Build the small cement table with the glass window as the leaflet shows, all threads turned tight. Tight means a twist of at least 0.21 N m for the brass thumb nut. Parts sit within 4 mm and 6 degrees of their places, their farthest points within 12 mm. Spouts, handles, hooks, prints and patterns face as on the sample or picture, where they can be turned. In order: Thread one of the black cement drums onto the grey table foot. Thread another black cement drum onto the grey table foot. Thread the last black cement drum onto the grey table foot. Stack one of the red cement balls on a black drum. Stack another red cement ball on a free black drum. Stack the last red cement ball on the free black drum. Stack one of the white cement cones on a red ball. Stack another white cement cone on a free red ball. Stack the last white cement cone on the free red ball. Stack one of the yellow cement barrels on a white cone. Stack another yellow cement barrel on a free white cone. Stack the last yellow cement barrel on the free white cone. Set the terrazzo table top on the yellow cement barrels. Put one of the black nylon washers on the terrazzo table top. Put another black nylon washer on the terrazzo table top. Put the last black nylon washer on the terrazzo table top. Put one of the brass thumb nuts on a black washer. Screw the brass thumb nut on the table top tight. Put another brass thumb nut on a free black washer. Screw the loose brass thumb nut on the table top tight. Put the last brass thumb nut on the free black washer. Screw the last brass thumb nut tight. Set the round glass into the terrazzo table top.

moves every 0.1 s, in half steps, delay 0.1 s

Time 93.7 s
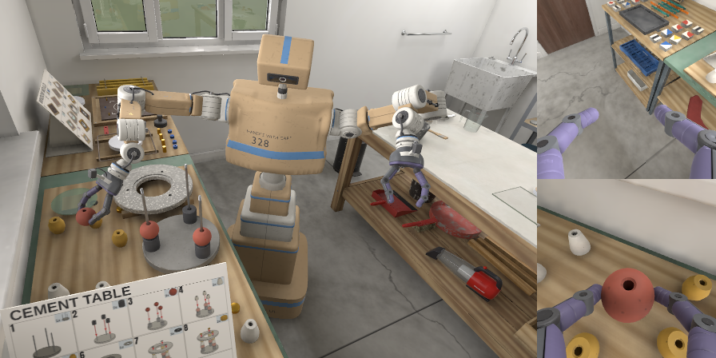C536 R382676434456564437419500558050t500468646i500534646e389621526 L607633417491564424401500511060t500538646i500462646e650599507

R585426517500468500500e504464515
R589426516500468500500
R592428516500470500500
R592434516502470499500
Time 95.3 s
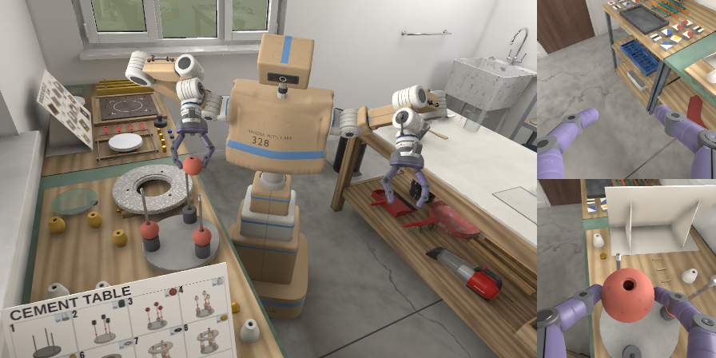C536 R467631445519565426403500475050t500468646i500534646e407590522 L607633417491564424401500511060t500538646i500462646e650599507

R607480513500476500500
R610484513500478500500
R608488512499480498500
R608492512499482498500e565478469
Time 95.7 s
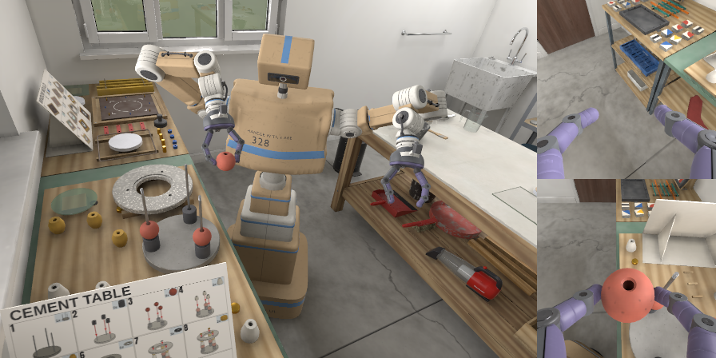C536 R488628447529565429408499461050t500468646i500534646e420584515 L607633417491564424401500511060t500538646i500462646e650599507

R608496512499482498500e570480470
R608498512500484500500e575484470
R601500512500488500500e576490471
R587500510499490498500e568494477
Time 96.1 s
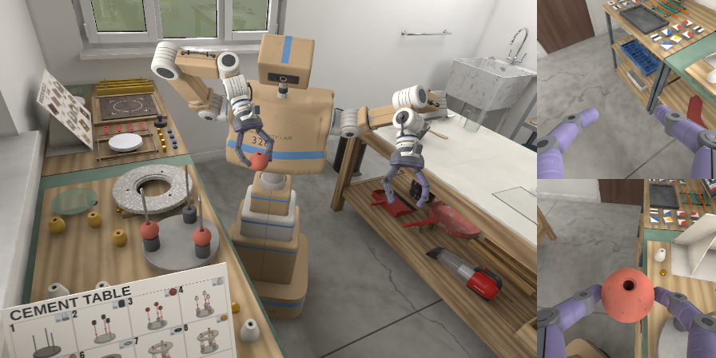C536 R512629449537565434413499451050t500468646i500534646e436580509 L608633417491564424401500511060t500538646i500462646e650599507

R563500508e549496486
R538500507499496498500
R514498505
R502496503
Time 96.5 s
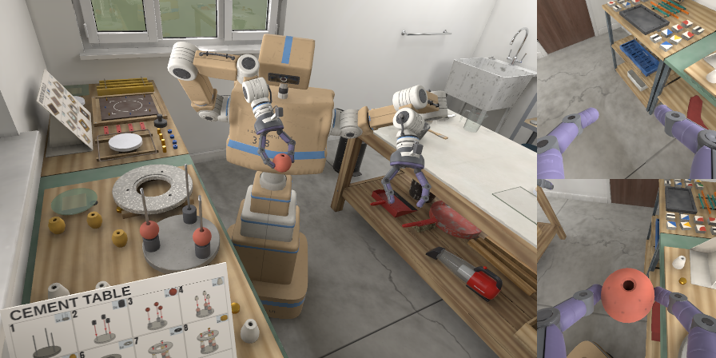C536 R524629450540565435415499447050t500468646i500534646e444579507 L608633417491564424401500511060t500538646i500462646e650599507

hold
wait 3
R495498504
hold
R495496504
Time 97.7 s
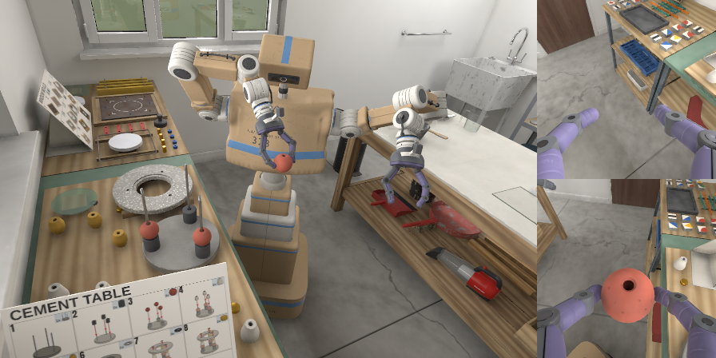C536 R524629450540564435415500447050t500468646i500534646e443580507 L608633417491564424401500511060t500538646i500462646e650599507

B503504482
B505506472
B506507464
B507509456
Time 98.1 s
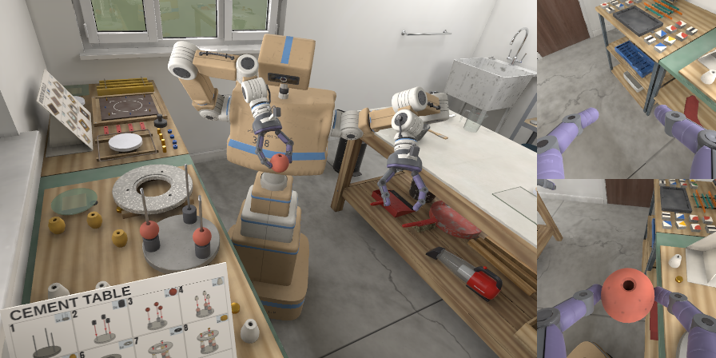C536 R519629448536564432412499453050t500468646i500534646e442580512 L601633411486564425402500517060t500538646i500462646e648599495

B509511447
B510512439
B512513432
B512514429
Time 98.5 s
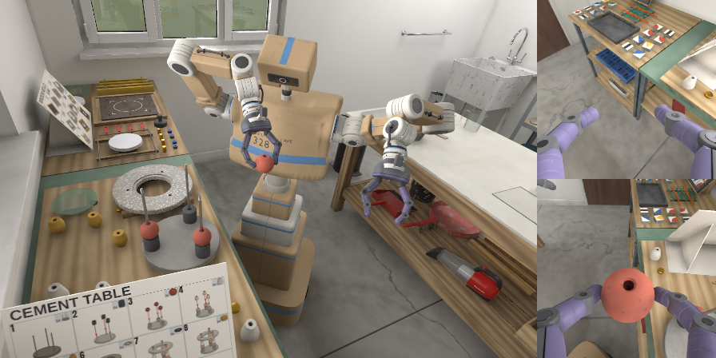C536 R507629446525564428405500468050t500468646i500534646e440580522 L581633396474564428406500533060t500538646i500462646e641599471

B513515423
B514516419
B515516419
B515517417
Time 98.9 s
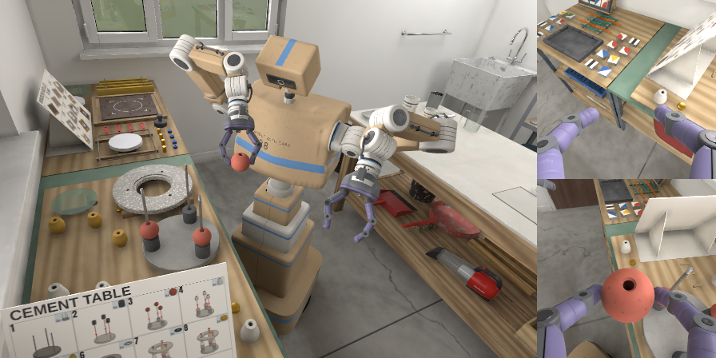C536 R488629447507564424401500490050t500468646i500534646e441580536 L549633381459564435416500554060t500538646i500462646e624599439

B514516418
B514516418
B514516420
B513515422
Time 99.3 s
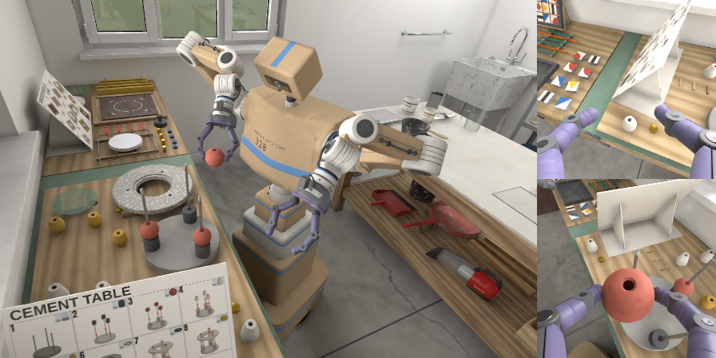C536 R470629453489564424401500514050t500468646i500534646e445580550 L513633374444564447431500573060t500538646i500462646e600599412

B512514428
B511513434
B511512440
B509510449
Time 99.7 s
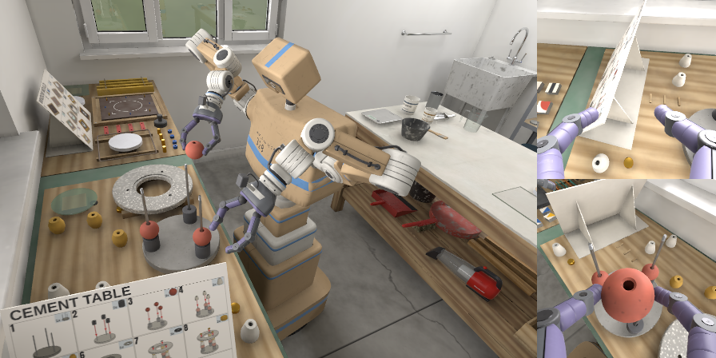C536 R455629461473564428406500534050t500468646i500534646e451580561 L481633375435564460448500585060t500538646i500462646e575599395

B507509455
B506508464
B504506474
B503504482
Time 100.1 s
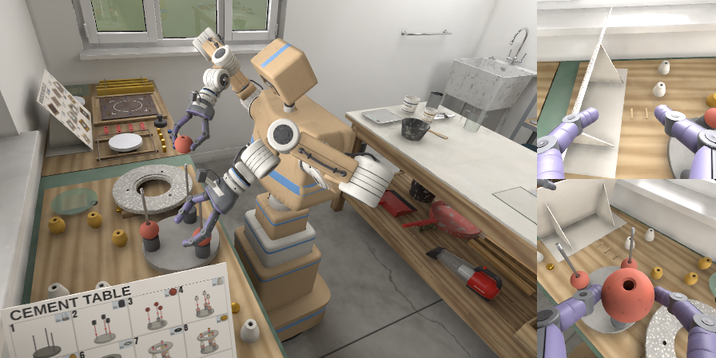C536 R447629467465564432411500546050t500468646i500534646e456580566 L463633378430564468458500591060t500538646i500462646e561599388

hold
hold
hold
hold
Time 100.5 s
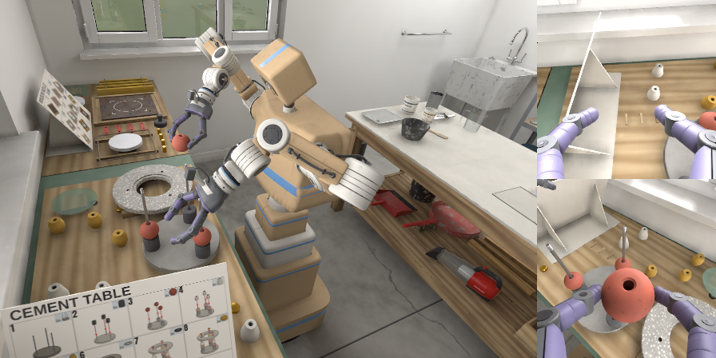C536 R446629468463564433412500548050t500468646i500534646e456580567 L459633379430564470460500592060t500538646i500462646e559599387

hold
R494496495
R484496485
R473496470
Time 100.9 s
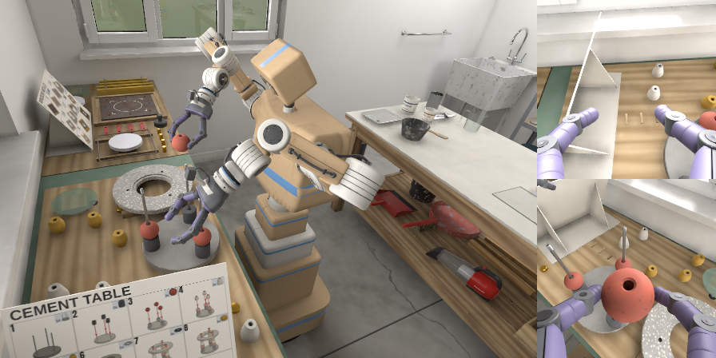C536 R445629467463564433412500548050t500468646i500534646e456580565 L460633379430564470460500592060t500538646i500462646e559599387

R463496460499498498500
R468496464
R478498477
R491496492
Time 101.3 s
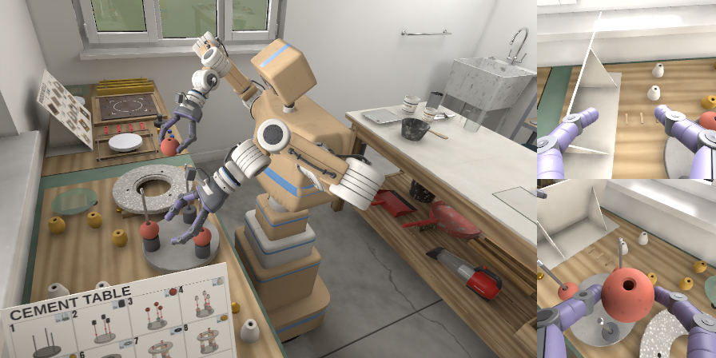C536 R438629459465565433412500547050t500468646i500534646e454583560 L459633379430564470460500592060t500538646i500462646e559599387

hold
hold
hold
R515498506
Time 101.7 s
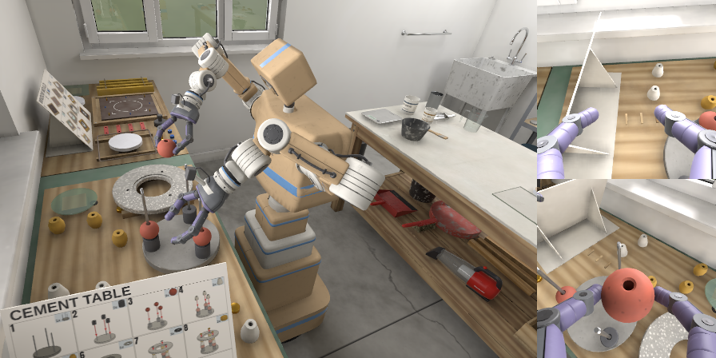C536 R437629458464564432412500547050t500468646i500534646e454583560 L460633379430564470460500592060t500538646i500462646e559599387

R530498507
R550500510
R561506512
R550516510
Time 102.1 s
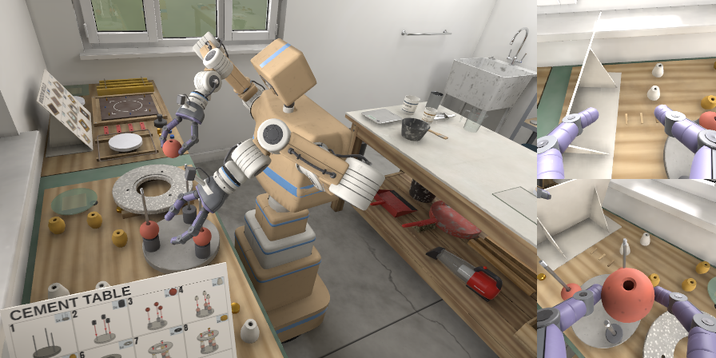C536 R445630459464564432412500547050t500468646i500534646e457581559 L460633379430564470460500592060t500538646i500462646e559599387

R529526509
R512530506
R504528505
R502524503
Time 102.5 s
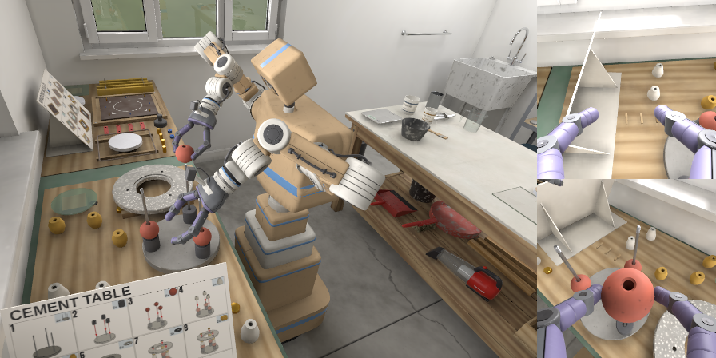C536 R450636460464564432412500547050t500468646i500534646e456582557 L459633379430564470460500592060t500538646i500462646e559599387

R502520503
R502524503
R500532503
R501548504
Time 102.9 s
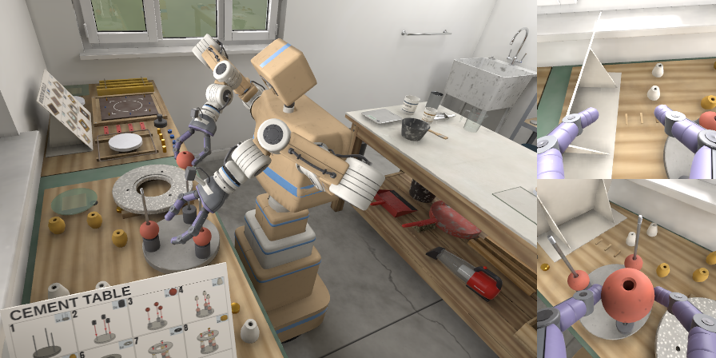C536 R450641460464564432412500547050t500468646i500534646e454584556 L460633379430564470460500592060t500538646i500462646e559599387

R501566504
R502572503e484530475
R502574503e484532472
R502574503e483538470
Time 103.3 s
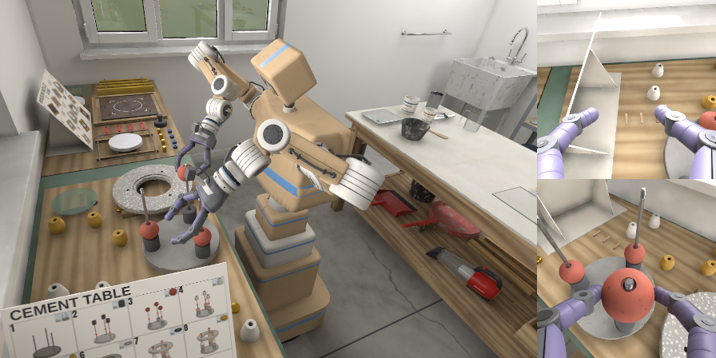C536 R450656460464564432412500547050t500468646i500534646e451591551 L459633379430564470460500592060t500538646i500462646e559599387

R501576504e480544470
R501578504e482548469
R501574504
R502564503
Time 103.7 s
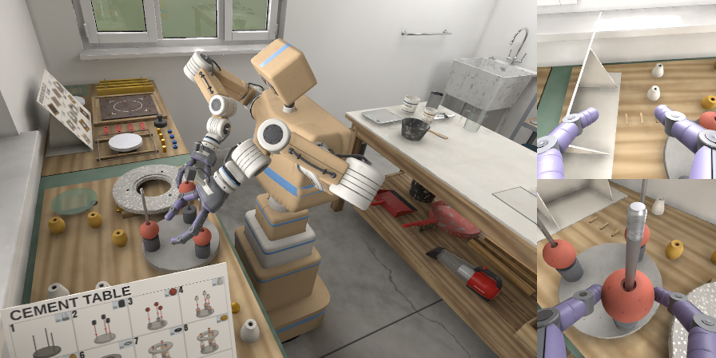C536 R450673460464564432412500547050t500468646i500534646e447600544 L460633379430564470460500592060t500538646i500462646e559599387

R502554503
R502536503
R502522503
R502508503
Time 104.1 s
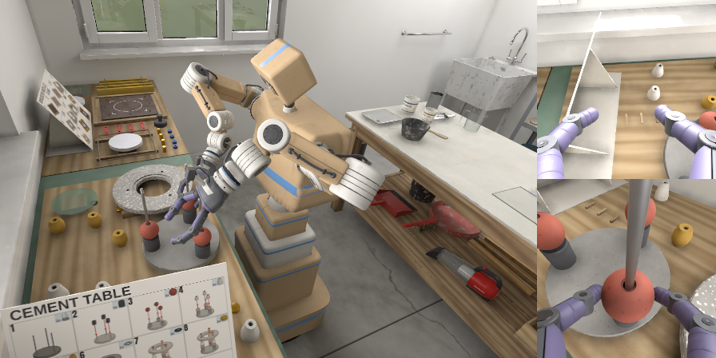C536 R450684460464564432412500547050t500468646i500534646e445606541 L460633379430564470460500592060t500538646i500462646e559599387

hold
R501498504
hold
Rt500516496i500472492
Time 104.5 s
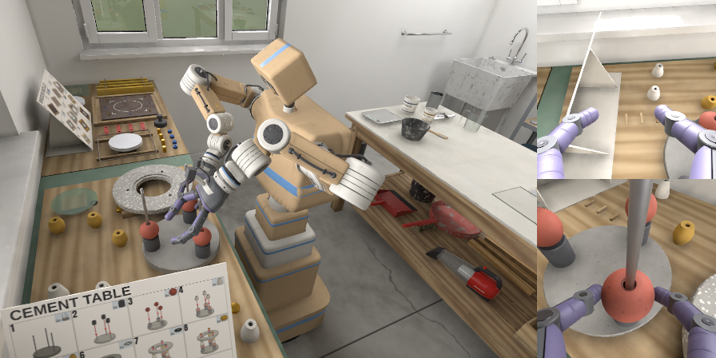C536 R450684460464564432412500547050t500468646i500534646e445606541 L460633379430564470460500592060t500538646i500462646e559599387

Rt500506499i500490498
Rt500499500i500501500
Rt500497500i500503500
Rt500495500i500505500
Rt500490500i500508500
Ri500506500
Rt500495500i500503500
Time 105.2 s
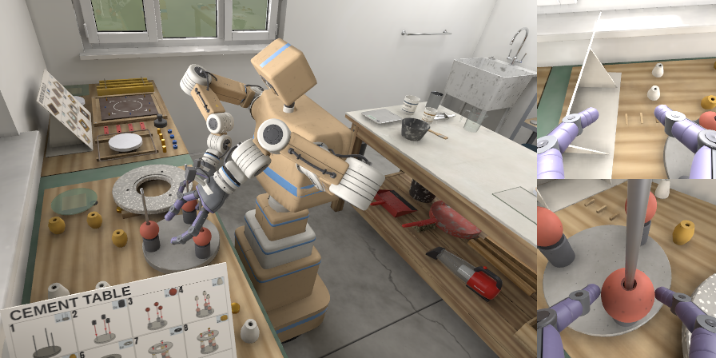C536 R450684460464564432412500547065t500459646i500541646e445606541 L460633379430564470460500592060t500538646i500462646e559599387

hold
hold
R502486506 L492506506t500498500i500504500
R504470512 L480518507t500493499i500510499
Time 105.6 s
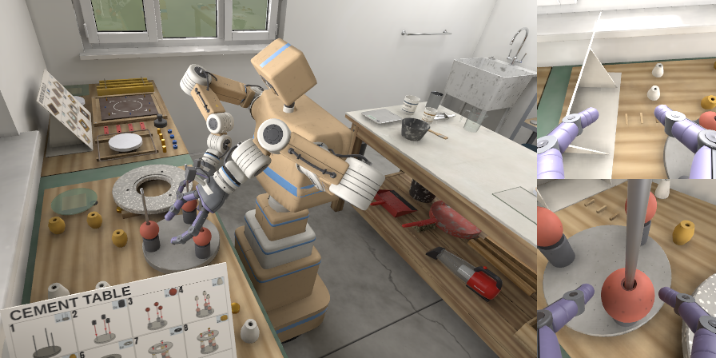C536 R450683461464564432412500547070t500457646i500543646e445606542 L458635379430564470460500592058t500537646i500463646e558599387

R503446525500504500500 L460536510500502500500t500497500i500504500
R500428537502508499500 L443554510t500500501i500499500
R485422551503512498500 L431568511498504501500t500503501
R469424565504516499500 L424574512498506501500
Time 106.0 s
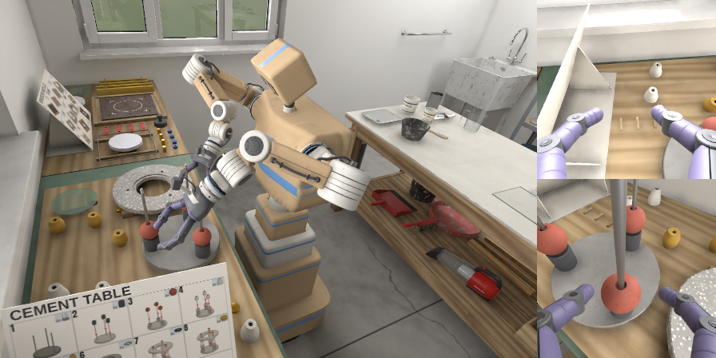C536 R449671468462565435414500551070t500457646i500543646e448595549 L448645381429565471462500592054t500536646i500465646e548601387

R452436576503518500500e503454578 L421576514500506500500
R440446580502520499500e497468587 L420578512501506502500
R433454577502520499500e490484587 L421578514500506503500
R432458576502518499500e489494586 L422578513
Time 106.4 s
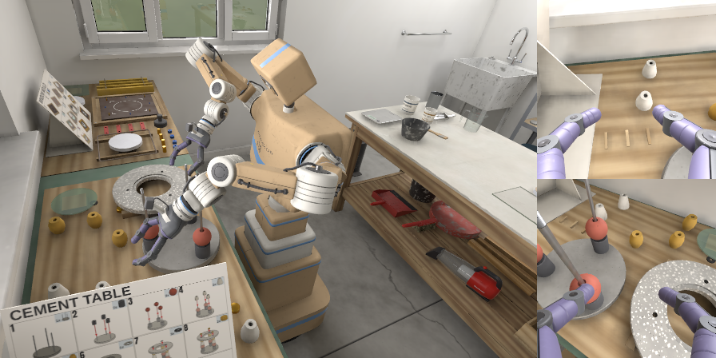C536 R435658485453566442423500563070t500457646i500543646e447588567 L428664383428565474466500594056t500537646i500464646e533607388

R430460577500518500500 L423578510498504501500
R427462579500518500500 L424578509498506501500
R428464578501518502500 L432576509500506503500
R430464577500518503500 L440570507500506503500
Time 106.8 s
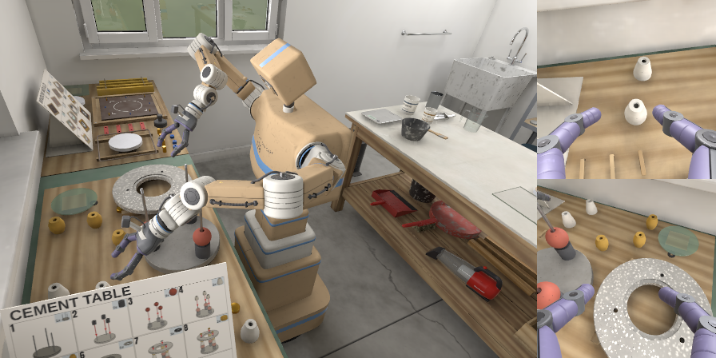C536 R421652499447567447430500571070t500457646i500543646e446589585 L414679385428565476469500595056t500537646i500464646e518617392

R430462580500518503500 L461554504
R430460580498518501500e509514568 L478534501
R432462580500518503500e512514563 L493514500
R437462579500518503500e511516554
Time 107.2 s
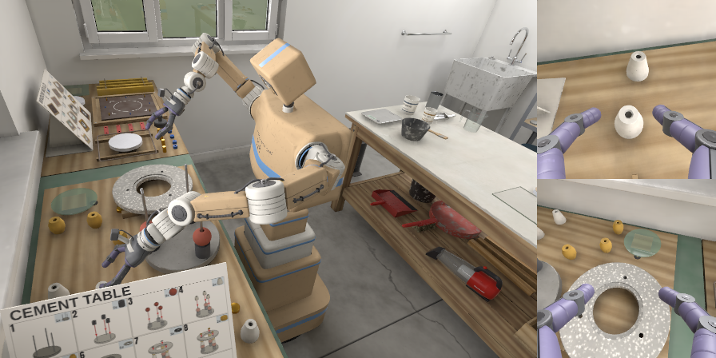C536 R406644516440565454439500579070t500457646i500543646e448592601 L408688385427564477470500595056t500537646i500464646e512623395

R438464584500518503500e511520552 L503498500
R439464585500518503500
R441468589500518503500
R447472587501516502500
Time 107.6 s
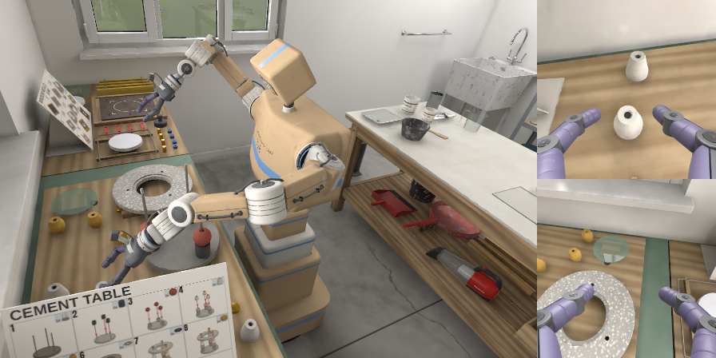C536 R391637536433564462451500587070t500457646i500543646e450597613 L408688385427564477470500595056t500537646i500464646e512623395

R452476583500514500500
R460480577500512500500
R471486559501510502500
R485490536
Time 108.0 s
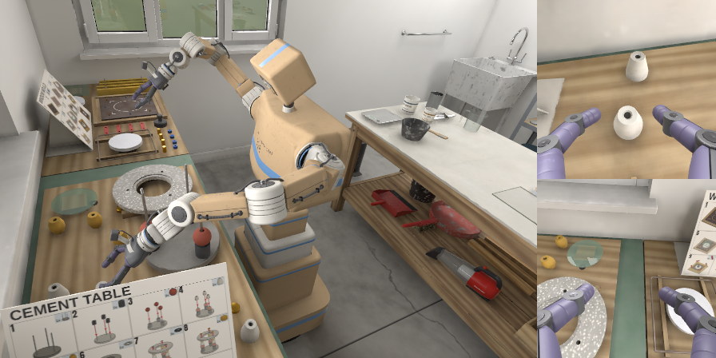C536 R383634550431565467457500590070t500457646i500543646e453601620 L408688385427564477470500595056t500537646i500464646e512623395

R495492516
hold
hold
hold
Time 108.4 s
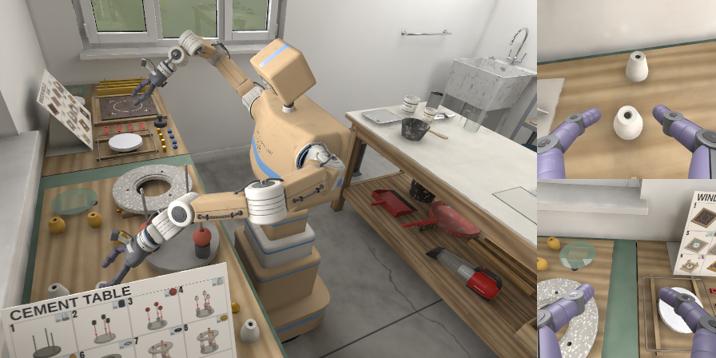C536 R382633552430564468458500591070t500457646i500543646e453602621 L408688385427564477470500595056t500537646i500464646e512623395

hold
hold
R505498496
hold
hold
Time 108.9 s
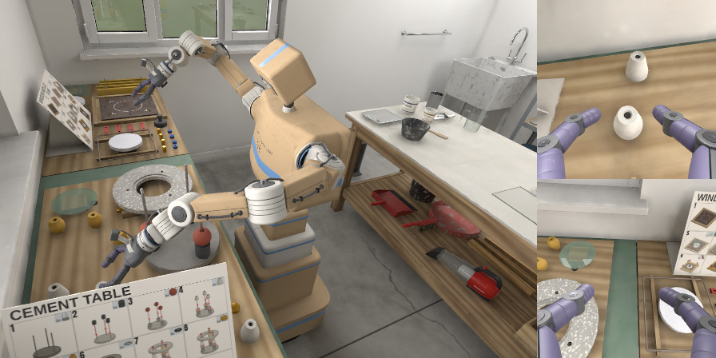C536 R382633552430564468458499591070t500457646i500543646e453602620 L408688385427564477470500595056t500537646i500464646e512623395

hold
L502506499
L500518500
L497532500
L493540498
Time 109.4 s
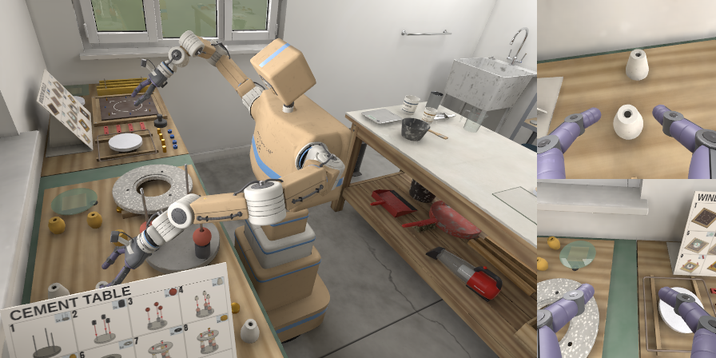C536 R382633552430564468458500591070t500457646i500543646e453602620 L408691385427564477470500595056t500537646i500464646e511626395

L493542498
L492538499
L493530498
L496520498
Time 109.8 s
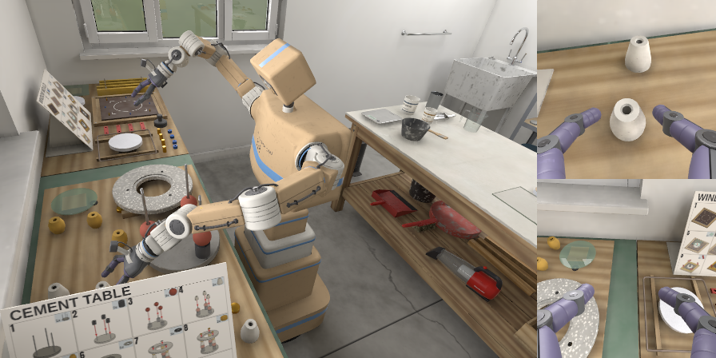C536 R382633552430564468458500591070t500457646i500543646e453602620 L405700384427564477470500595056t500537646i500464646e508631397

L499510498
hold
L503498500
hold
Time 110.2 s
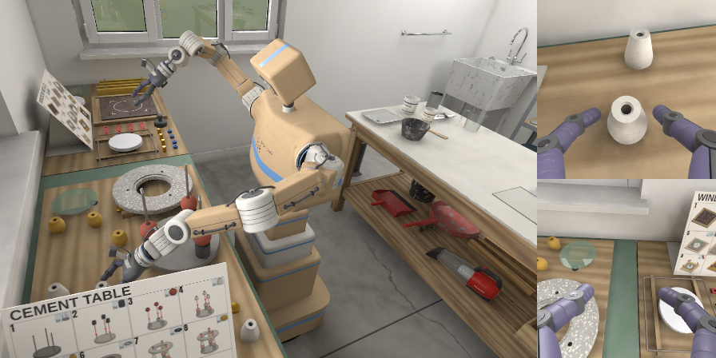C536 R382633552430564468458500591070t500457646i500543646e453602620 L405702384427564477470500595056t500537646i500464646e508633398

Lt500495500i500505501
R503496498
Lt500495500i500505500
Lt500494500i500506500
Lt500494500i500506500
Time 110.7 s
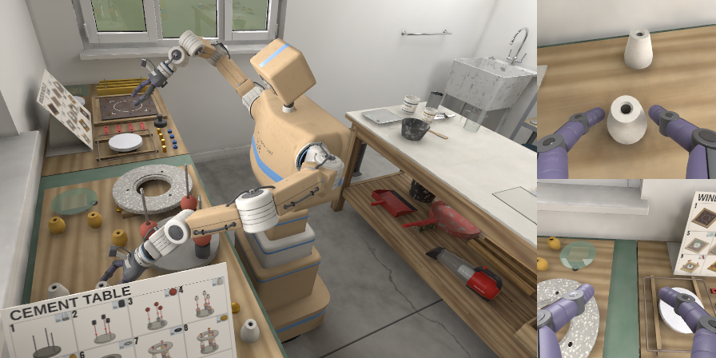C536 R382633552430564468458500591070t500457646i500543646e453601620 L405702384427564477470500595045t500531646i500470647e508633398

Lt500494500i500506500
Lt500494500i500506500
Lt500498499i500502499
Lt500491497i500514496
Lt500483494i500526490
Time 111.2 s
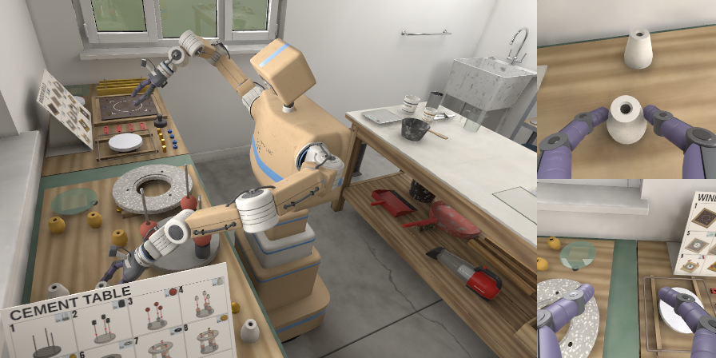C536 R382633552430564468458500591070t500457646i500543646e453601620 L405702384427564477470500595034t500525646i500475647e508633398

Lt500478491i500533486
hold
Lt500478491i500532486
Lt500478492
hold
L503496500
L504486502
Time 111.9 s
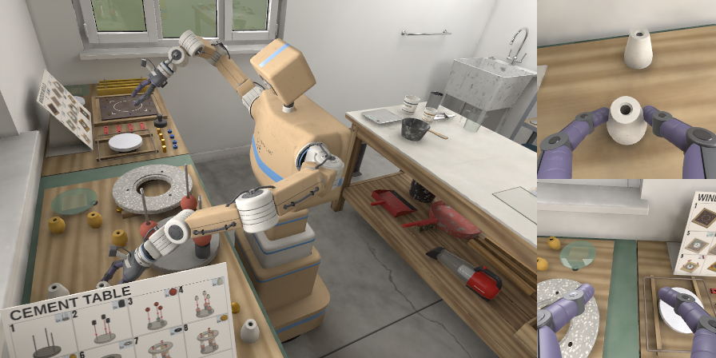C536 R382633552430564468458500591070t500457646i500543646e453601620 L405702384427564477470500595032t500524645i500476646e508633398

L506470505
L512444513500498500500
L517420522500496500500
L518404531500496500500e511436504
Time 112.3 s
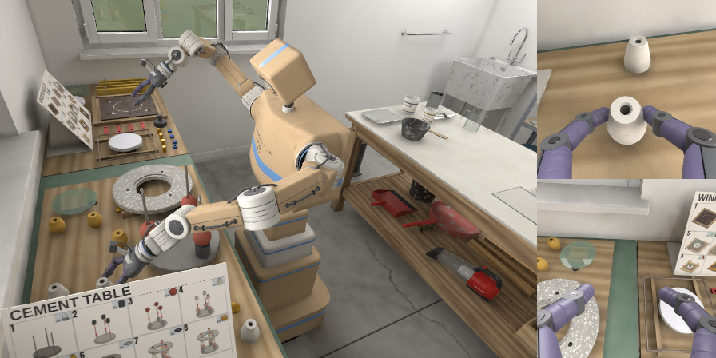C536 R382633551430564468458499591070t500457646i500543646e453601620 L406694386427564476469500595032t500524645i500476646e510626397

L521396534500496500500
L521394539500494500500
L524396539
L524394542502496499500
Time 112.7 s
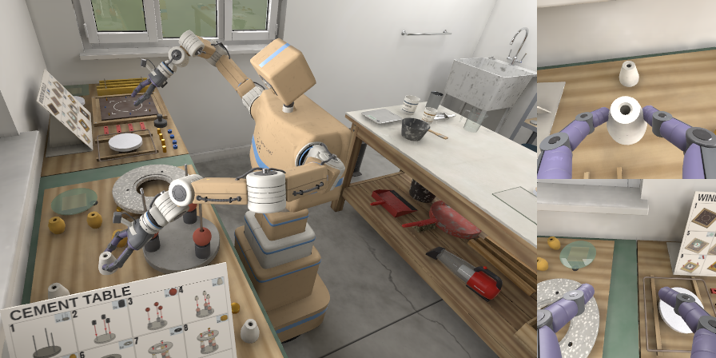C536 R382633552430564468458500591070t500457646i500543646e453601620 L410674394428564474466500594032t500524645i500476646e513612398

L523396540502494499500
L524398542500494500500
L526398545500494500500
L527400547500494500500
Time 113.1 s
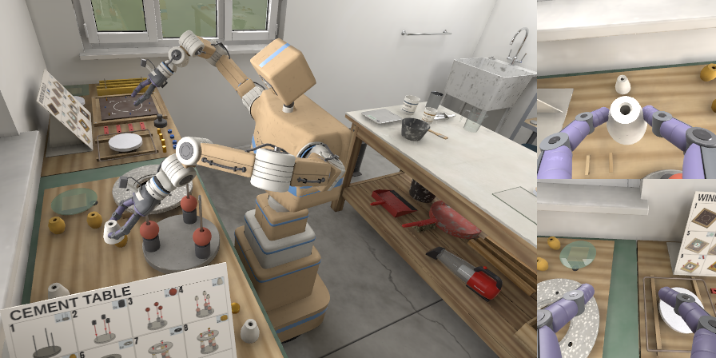C536 R382633552430564468458500591070t500457646i500543646e453601620 L415652402429564471463500593032t500524645i500476646e516600403

L529402549502494499500
L529406549502494499500
L525422541
L520440530500496500500
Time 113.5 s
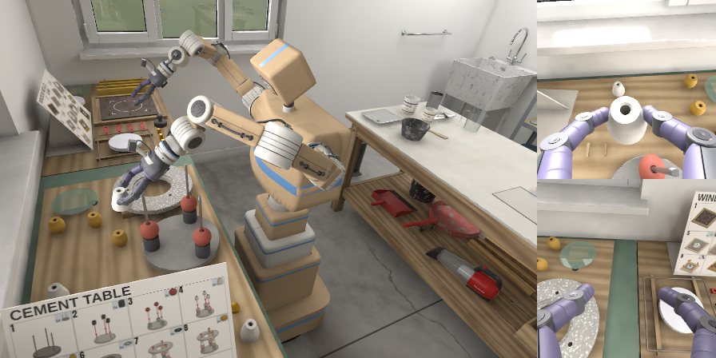C536 R382633552430564468458500591070t500457646i500543646e453601620 L420633412430564469459500591032t500524645i500476646e518589412

L513462518
L508482507
L504492502
hold
